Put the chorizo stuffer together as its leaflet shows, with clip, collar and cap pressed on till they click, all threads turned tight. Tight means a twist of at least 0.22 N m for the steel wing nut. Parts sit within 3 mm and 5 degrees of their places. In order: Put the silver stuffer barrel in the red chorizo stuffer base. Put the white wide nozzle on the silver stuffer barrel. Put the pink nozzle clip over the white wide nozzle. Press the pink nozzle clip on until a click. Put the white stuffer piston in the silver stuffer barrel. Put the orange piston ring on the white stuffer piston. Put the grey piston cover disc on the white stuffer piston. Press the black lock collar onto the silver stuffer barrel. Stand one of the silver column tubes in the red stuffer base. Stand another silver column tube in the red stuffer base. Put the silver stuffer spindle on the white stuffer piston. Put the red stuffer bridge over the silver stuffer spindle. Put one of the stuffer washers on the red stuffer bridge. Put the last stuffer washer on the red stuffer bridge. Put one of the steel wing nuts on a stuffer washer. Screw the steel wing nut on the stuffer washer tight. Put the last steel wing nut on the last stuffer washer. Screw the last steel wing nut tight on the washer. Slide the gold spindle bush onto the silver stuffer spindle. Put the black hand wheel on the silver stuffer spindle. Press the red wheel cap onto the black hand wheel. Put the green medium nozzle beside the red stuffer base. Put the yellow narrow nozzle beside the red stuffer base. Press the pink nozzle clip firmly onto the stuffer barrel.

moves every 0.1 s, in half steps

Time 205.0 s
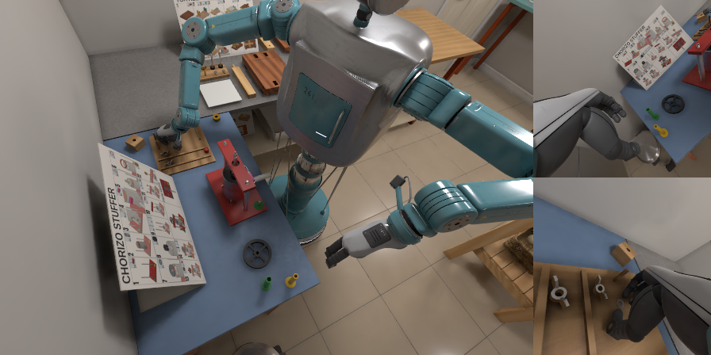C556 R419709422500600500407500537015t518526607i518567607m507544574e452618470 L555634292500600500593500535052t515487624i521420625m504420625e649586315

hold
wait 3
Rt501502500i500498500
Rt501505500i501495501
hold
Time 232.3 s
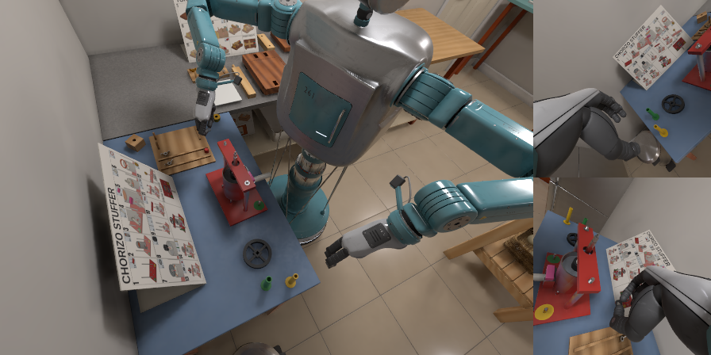C556 R465656397499600500478500402003t518533607i518558608m506543565e452596490 L555634292500600500593500536052t515487624i521420625m504420625e649586315

R555500468498446499500
R549500470500450500500
R542500476500458500500
R530504483500470500500
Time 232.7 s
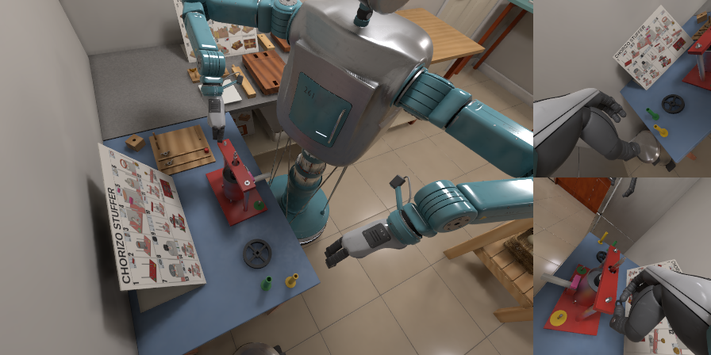C556 R476656390500600500513500401003t518533607i518558608m506543565e450597483 L555634292500600500593500536052t515487624i521420625m504420625e649586315

R518510489500482500500
R509514495501490498500
R503512499
hold
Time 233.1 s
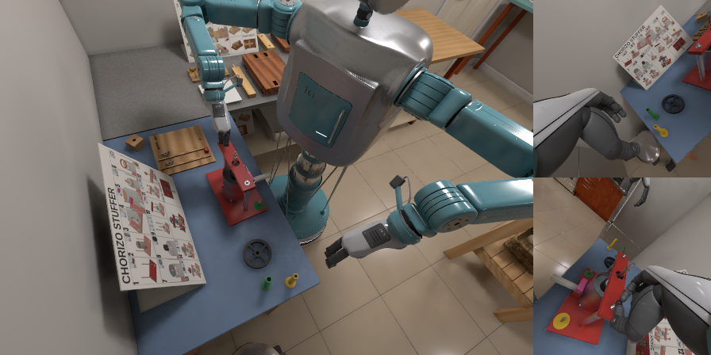C556 R478658389500600500523500403003t518533607i518558608m506543565e449598480 L555634292500600500593500535052t515487624i521420625m504420625e649586315

R500502500
hold
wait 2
R501504498
R499508497
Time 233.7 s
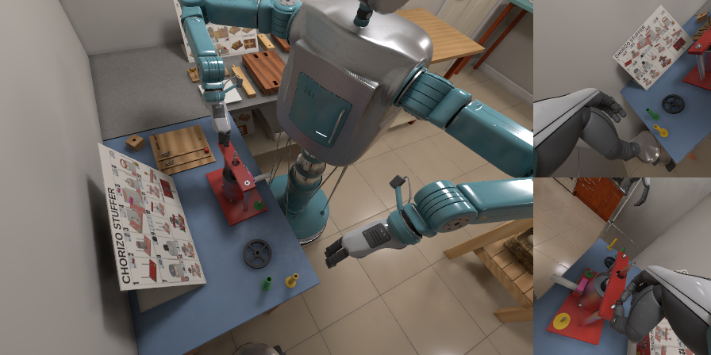C556 R478658389500600500523500403003t518533607i518558608m506543565e449598480 L555634292500600500593500536052t515487624i521420625m504420625e649586315

R499510497
hold
R500506500
R500506500
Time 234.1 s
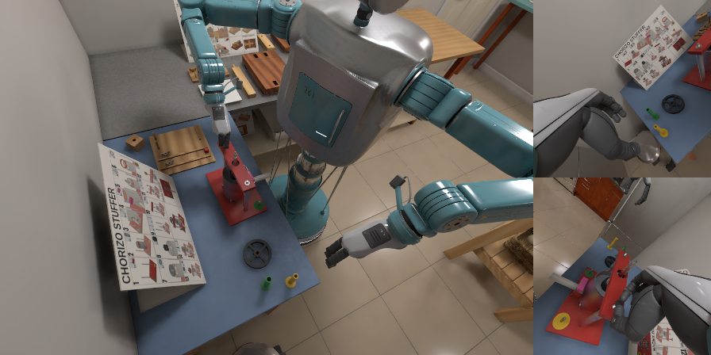C556 R478660389500600500523500403003t518533607i518558608m506543565e449599479 L555634292500600500593500536052t515487624i521420625m504420625e649586315

R500506500
R500504500t499503498i501495497m500501499
R500504500
R500506500
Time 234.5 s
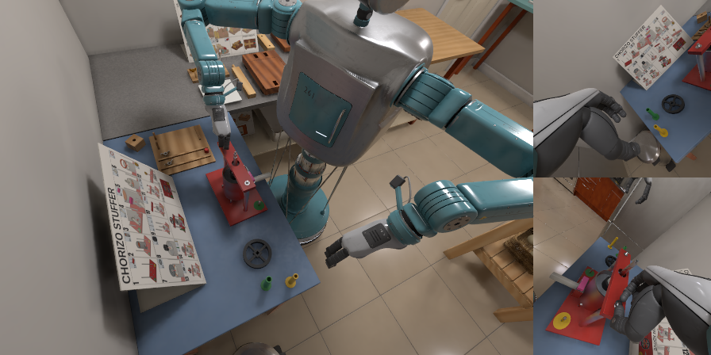C556 R478661389500600500523500403003t517533607i518558608m506544565e449599479 L555634292500600500593500536052t515487624i521420625m504420625e649586315

R500508500e499496497
R500506500
R500504500
hold
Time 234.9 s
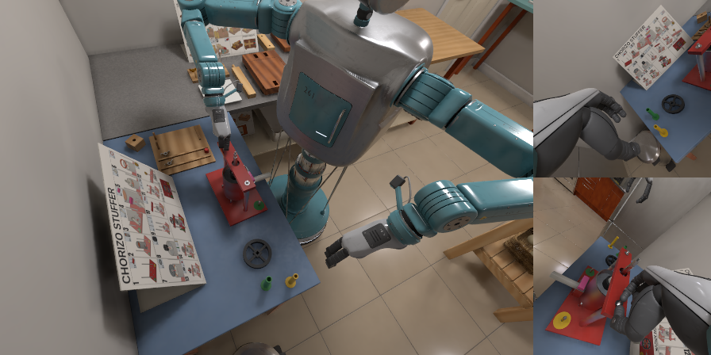C556 R478662388500600500523500403003t517533607i518558608m506544564e449599479 L555634292500600500593500536052t515487624i521420625m504420625e649586315

hold
hold
Rt500502499i501497498
Rt500501500i500499500
Rt500499500i500501500
